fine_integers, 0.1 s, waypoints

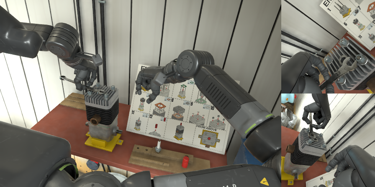R 456 -184 272, 13 23 -97, 48 84 26, 16, tips 15 25 124, 15 69 125, 7 43 74, -10 41 66, -21 40 59. L 455 37 251, -5 17 -98, -99 10 7, 2, tips 19 -34 106, 20 -57 108, 7 -45 62, -10 -43 56, -22 -41 51. Base. Camera -108 -326 633, 82 23 -52, 30 -95 5
45555,-18372,27227,7806,29476,3923,1647,1476,2459,12432,1544,6889,12542,653,4323,7446,-971,4061,6611,-2099,3957,5941,45545,3678,25051,-20449,22717,2420,193,1906,-3380,10634,1987,-5665,10815,654,-4481,6245,-1033,-4298,5586,-2184,-4149,5103,0,0,0

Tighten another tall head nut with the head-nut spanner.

45542,-18494,27203,7823,29509,3887,1616,1489,2440,12434,1535,6906,12541,649,4316,7448,-976,4067,6531,-2155,3965,5809,45352,3575,25033,-20386,22765,2420,0,2220,-4515,10048,2097,-4456,10036,654,-4484,6238,-1068,-4249,5619,-2136,-4121,5133,-5,1,-3
